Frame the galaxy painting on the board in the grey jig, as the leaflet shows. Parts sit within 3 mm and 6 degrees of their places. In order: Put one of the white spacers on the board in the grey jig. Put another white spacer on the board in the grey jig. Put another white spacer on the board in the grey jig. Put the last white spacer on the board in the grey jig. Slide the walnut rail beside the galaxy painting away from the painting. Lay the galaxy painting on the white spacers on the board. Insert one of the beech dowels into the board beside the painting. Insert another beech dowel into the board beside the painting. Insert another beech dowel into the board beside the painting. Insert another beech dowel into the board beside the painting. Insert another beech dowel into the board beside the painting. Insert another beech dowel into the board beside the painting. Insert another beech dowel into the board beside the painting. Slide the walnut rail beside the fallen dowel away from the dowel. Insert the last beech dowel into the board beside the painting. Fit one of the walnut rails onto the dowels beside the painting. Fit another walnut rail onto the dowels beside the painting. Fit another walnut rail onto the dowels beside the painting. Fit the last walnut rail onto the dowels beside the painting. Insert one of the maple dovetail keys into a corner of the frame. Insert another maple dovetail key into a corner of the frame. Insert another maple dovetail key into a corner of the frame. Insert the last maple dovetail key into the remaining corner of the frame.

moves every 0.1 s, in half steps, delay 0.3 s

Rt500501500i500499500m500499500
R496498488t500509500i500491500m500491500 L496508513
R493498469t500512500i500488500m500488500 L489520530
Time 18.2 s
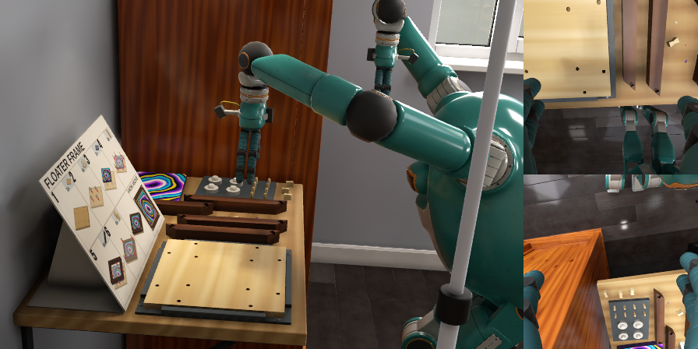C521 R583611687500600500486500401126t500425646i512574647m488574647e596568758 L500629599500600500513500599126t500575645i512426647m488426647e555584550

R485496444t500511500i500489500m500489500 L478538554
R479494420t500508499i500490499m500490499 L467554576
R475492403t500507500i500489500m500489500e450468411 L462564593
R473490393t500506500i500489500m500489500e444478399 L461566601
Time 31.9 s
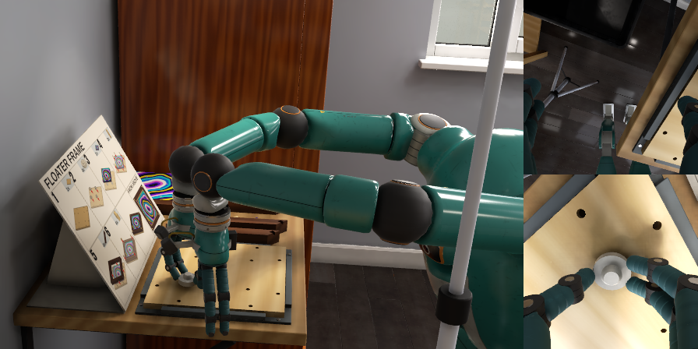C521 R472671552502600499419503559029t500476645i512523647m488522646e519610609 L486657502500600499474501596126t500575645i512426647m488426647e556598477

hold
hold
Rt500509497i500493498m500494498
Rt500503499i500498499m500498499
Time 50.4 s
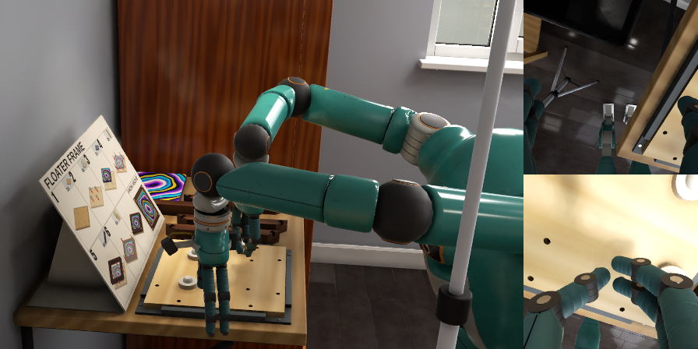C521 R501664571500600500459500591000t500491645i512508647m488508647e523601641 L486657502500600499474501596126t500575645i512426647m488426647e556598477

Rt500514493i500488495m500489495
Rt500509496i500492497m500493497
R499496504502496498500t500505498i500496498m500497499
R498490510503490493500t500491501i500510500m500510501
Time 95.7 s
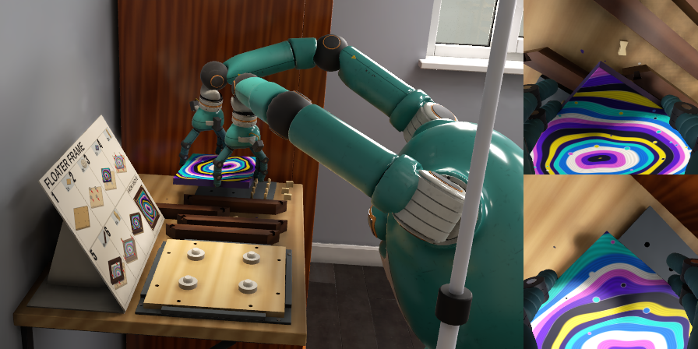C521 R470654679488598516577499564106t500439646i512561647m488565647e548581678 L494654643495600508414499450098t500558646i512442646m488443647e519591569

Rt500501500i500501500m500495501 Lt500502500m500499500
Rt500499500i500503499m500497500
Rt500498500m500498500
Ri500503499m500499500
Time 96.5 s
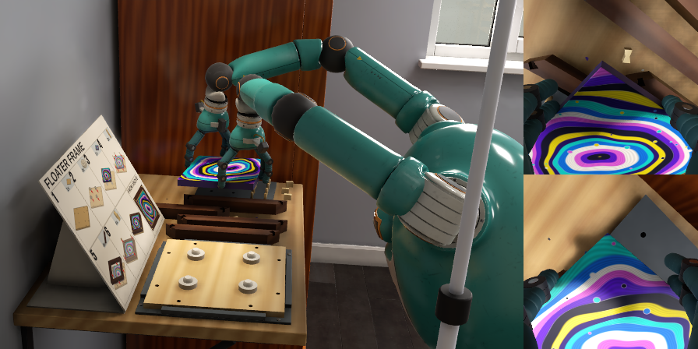C521 R472655678488598516577499563105t500439647i512559647m488564647e550581677 L495655643495600508414499450100t500559646i512442646m488442647e521591568

R504500475i500501500 L498498486t500501500
R503498455 L497496466
R503498429 L499496441
R504500408500496500500t500501500m500499500 L500496421502500502500
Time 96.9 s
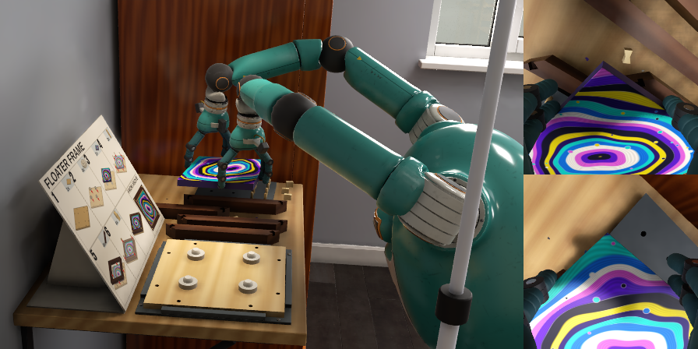C521 R472655678489598516577499563108t500438646i512561647m488565647e550581677 L495655642495600508414499450100t500560645i512442646m488442647e521591567

R504500398t500503500i500498500 L500496411502498502500
R504498396500496498500t500504500i500497500m500498500 L502496409
R504498396500496498500i500497501e480484450 L504498410
R506500396e480484447 L504498408500498500500
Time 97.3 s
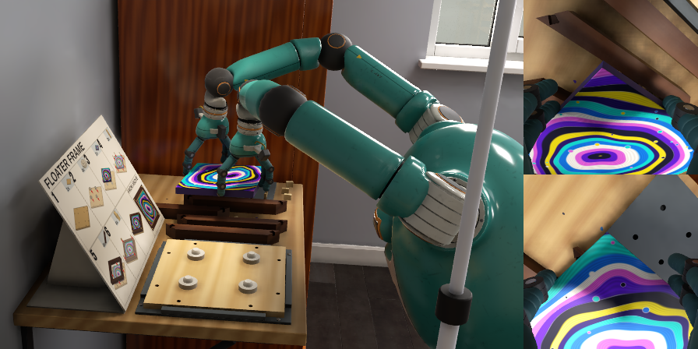C521 R472655663488598516577499564109t500437646i512562647m488565647e549579673 L496655628494599508414499449100t500560645i512442646m488442647e515585554

R506500396498496498500t500500501i500500501e480490448 L504496408t500500501
R506500396498494498500t500499500i500501500m500498501e480494448 L502496409500498500500
R504498396t500499500i500502500e481494444 L502498409
R506498394500496500500m500499500 L504496408502498502500
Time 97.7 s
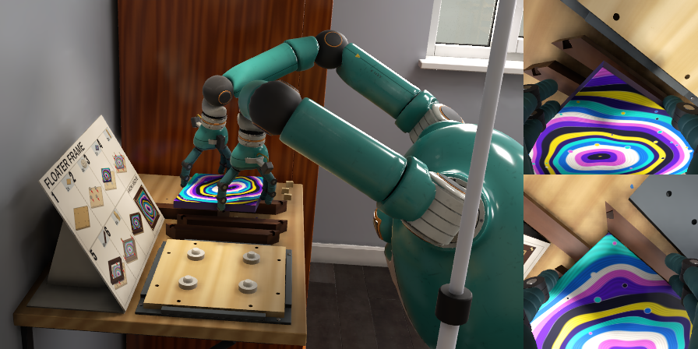C521 R473655645488598517576498565106t500440646i512560647m488566646e545576663 L497655611494599508415499448100t500560645i512442646m488442647e511578535

R506500396500496500500 L504496408502498502500
R506500396498494498500t500503500i500498500m500497500 L504498408500498500500t500499499
R506500396t500504501m500497501 L502498411500498500500
R506504396t500503501 L502500409e525498411
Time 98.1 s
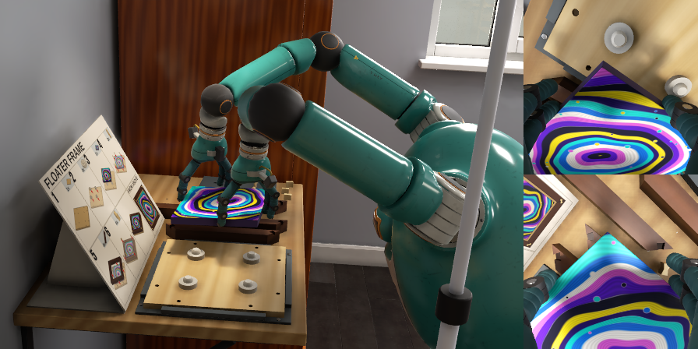C521 R473655625488598517575498566108t500438646i512561648m488566647e540575652 L499655591494599508416499446100t500560646i512442646m488442647e511574515

R508508396500496500500t500501500 L502504409
R508512396t500499500i500501500m500497501 L504508410500498502500
R507522402498496498500 L503520415
R507534412498496498500m500498500e489530429 L502532425m500502500
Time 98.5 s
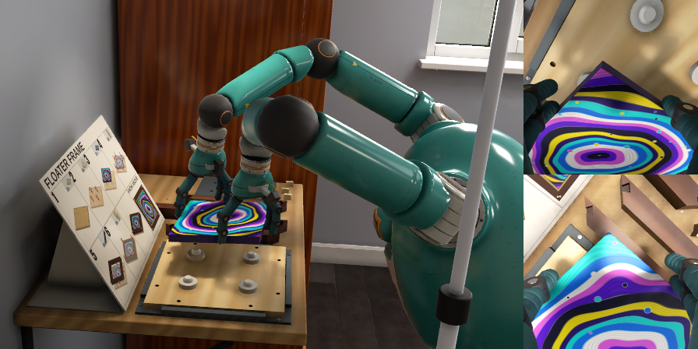C521 R474655602488598516574498568106t500439647i512559647m488566647e537577638 L500655568494599509417499444100t500559645i512442646m488441646e515574496

R507542438m500499500 L501540451500500500500
R505540467t500502500m500498500 L501538478
R504528485t500503500i500499500 L497524496t500500501m500503501
hold
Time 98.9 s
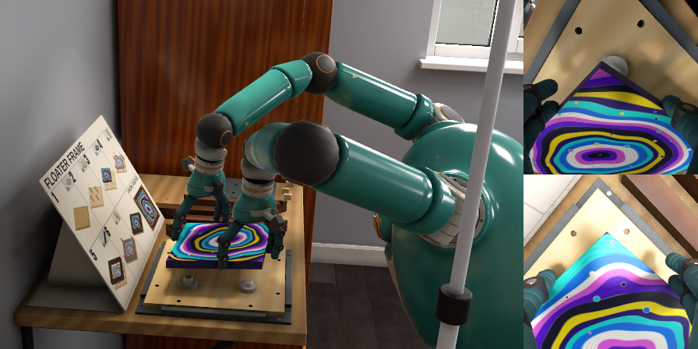C521 R474660584487598516572498569108t500438646i512560648m488565647e534582624 L501661550493599508418499443100t500559645i512442646m488441646e521578478

hold
Rt500501500i500501500 Lm500503501
R505500493t500499500m500498501 Lt500502500i500498501m500501501
R505500493500498502500t500499500i500501500m500499500 L496500503503500504500
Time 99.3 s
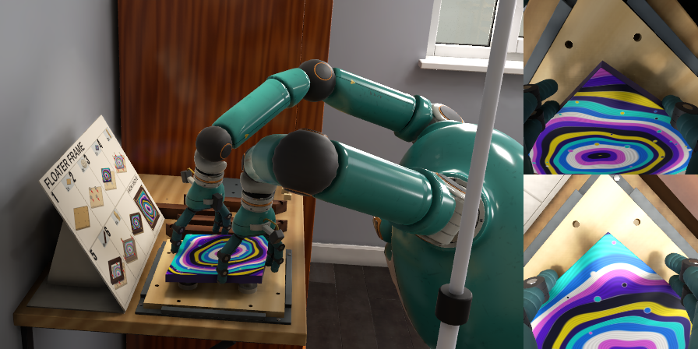C521 R474665582487598516572498569106t500439646i512559647m488566646e533585620 L502665549494599508418499443100t500559646i512442646m488442647e521581476

R505500491501496504500m500501500 L498502502503500506500i500499500
R505502491i500501500 L498504502m500501500
R503504493 L499504504501500504500
R499506496m500501500 L500504502t500501499m500500499
R498504498t500499500 L502502500
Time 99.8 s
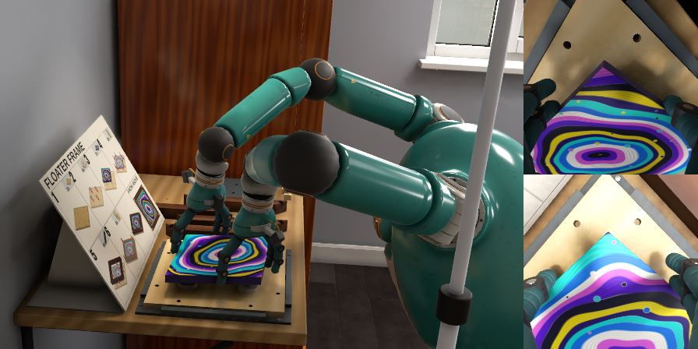C521 R474665582485598517572499569108t500438646i512560648m488566646e534584620 L502666548492599509418498442102t500560646i512440647m488442647e521581475

R498502502 L503502495
R497504505 L507502493m500499500
R495506507m500499500 L507504493
R493506507m500497500 L507506495m500499500
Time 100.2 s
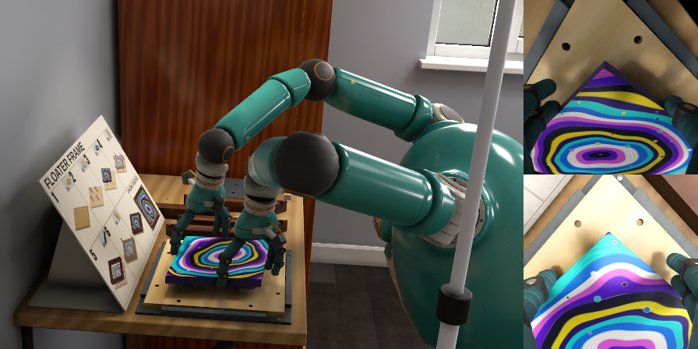C521 R474666582485598517572499570109t500438646i512561648m488568646e533585620 L502667548490599508419497442102t500561646i512441646m488442647e521581475

R493506507 L507508495t500499500
R493508507i500501500 L507506493
R495506507t500499500i500502500 L507504493
R495502505 L505502493
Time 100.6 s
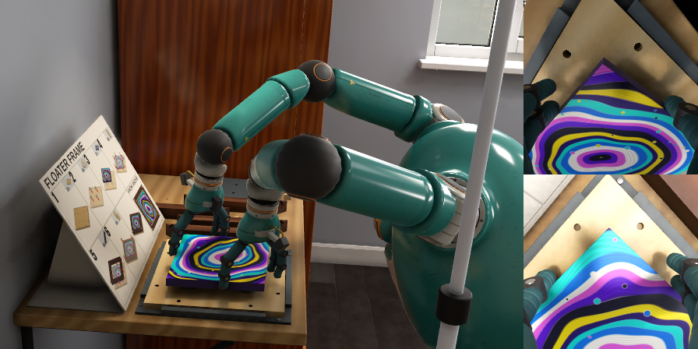C521 R473667583485598516571499570110t500437646i512561648m488567646e533586621 L503668547490599509418497442104t500562645i512441646m488441647e521582474

R497500505t500498499i500502499
L502500498
Le502494502
Ri500501500 L500500500
